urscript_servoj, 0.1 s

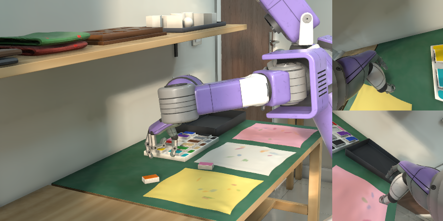R joints 138 99 -107 128 -112 57 -148, 434 -373 87, 0 0 -100, 100 5 0, 61, tips 15 9 125, 24 85 125, 6 85 125, -10 40 66. L joints 118 60 -94 132 48 -100 113, 468 242 61, 0 -1 -100, -74 -68 0, 34, tips 15 -13 124, 15 -81 125, 6 -44 74, -10 -40 66. Torso joints 317. Base. Camera -378 1435 544, 55 -80 -23, -83 -56 -3
servoj([2.4140, 1.7363, -1.8720, 2.2296, -1.9533, 0.9886, -2.5905]) # right
rq_move(93) # right
set_thumb([0.015, 0.009, 0.125]) # right
set_index([0.024, 0.085, 0.125]) # right
set_middle([0.006, 0.085, 0.125]) # right
set_ring([-0.010, 0.040, 0.066]) # right
servoj([2.0665, 1.0444, -1.6427, 2.2995, 0.8458, -1.7533, 1.9779]) # left
rq_move(164) # left
set_thumb([0.015, -0.013, 0.124]) # left
set_index([0.015, -0.081, 0.125]) # left
set_middle([0.006, -0.044, 0.074]) # left
set_ring([-0.010, -0.040, 0.066]) # left
set_torso([0.317])
set_base([0.000, 0.000, 0.0000])

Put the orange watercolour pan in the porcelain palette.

servoj([2.4138, 1.7356, -1.8724, 2.2298, -1.9549, 0.9888, -2.5894]) # right
rq_move(92) # right
set_thumb([0.015, 0.008, 0.125]) # right
set_ring([-0.010, 0.040, 0.065]) # right
servoj([2.0516, 1.1550, -1.6352, 2.2901, 0.8427, -1.7561, 1.9849]) # left
